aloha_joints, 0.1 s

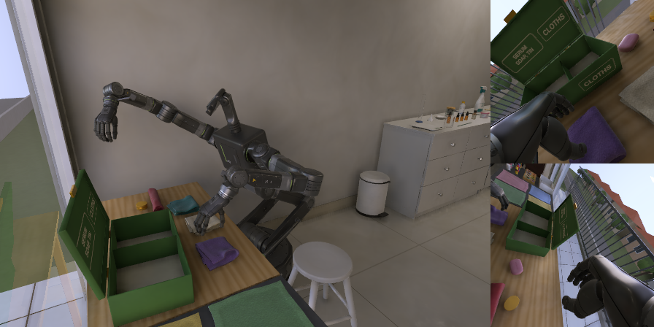R joints 143 13 -108 28 -46 83 151, 694 -132 1073, 0 0 -100, 68 74 0, 28, tips 15 26 124, 21 68 126, 4 68 125, -13 69 122, -28 71 109. L joints 73 85 -42 109 86 -66 9, 519 411 812, 0 0 -100, -97 26 0, 65, tips 15 -7 124, 21 -86 125, 4 -87 125, -13 -87 122, -28 -89 109. Torso joints 98. Base. Camera 978 1249 1419, -56 -75 -35, -80 60 -1
[1.269, 1.486, -0.733, 1.907, 1.506, -1.156, 0.149, 0.67, 0.015, -0.007, 0.124, 0.021, -0.086, 0.125, 0.004, -0.087, 0.125, -0.013, -0.087, 0.122, -0.028, -0.089, 0.109, 2.495, 0.219, -1.887, 0.485, -0.806, 1.453, 2.640, 0.29, 0.015, 0.026, 0.124, 0.021, 0.068, 0.126, 0.004, 0.068, 0.125, -0.013, 0.069, 0.122, -0.028, 0.071, 0.109, 0.098, 0.000, 0.000, 0.000]

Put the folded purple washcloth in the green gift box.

[1.234, 1.506, -0.752, 1.920, 1.484, -1.103, 0.180, 0.67, 0.015, -0.007, 0.124, 0.021, -0.087, 0.125, 0.004, -0.087, 0.125, -0.013, -0.087, 0.122, -0.028, -0.089, 0.109, 2.495, 0.218, -1.887, 0.485, -0.806, 1.453, 2.640, 0.29, 0.015, 0.025, 0.124, 0.021, 0.068, 0.126, 0.004, 0.068, 0.125, -0.013, 0.069, 0.122, -0.028, 0.071, 0.109, 0.098, 0.000, 0.000, 0.000]
